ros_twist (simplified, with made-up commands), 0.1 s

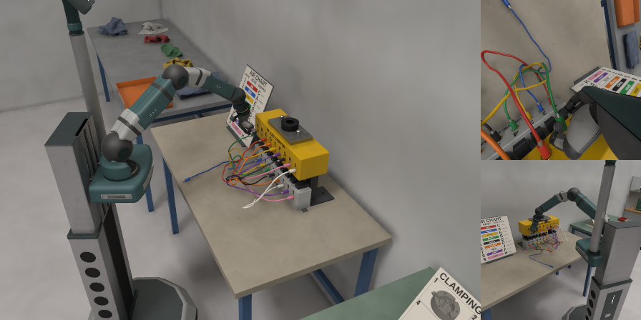R 580 416 1025, 62 -25 -74, -36 75 -56, 2, tips 18 34 106, 18 57 108, 7 46 62. Base. Camera 516 -1315 2060, 0 83 -56, 100 0 -1

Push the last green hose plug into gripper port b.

twist: {linear: {x: 0.007, y: -0.001, z: -0.013}, angular: {x: 0.00, y: 0.00, z: 0.00}}
gripper: {position: 0.000}
thumb: {thumb_x: -0.004, thumb_y: -0.010, thumb_z: 0.005}
index: {index_x: 0.000, index_y: 0.000, index_z: 0.000}
middle: {middle_x: 0.000, middle_y: 0.000, middle_z: 0.011}
cmd_vel: {linear: {x: 0.000, y: 0.000}, angular: {z: 0.00}}
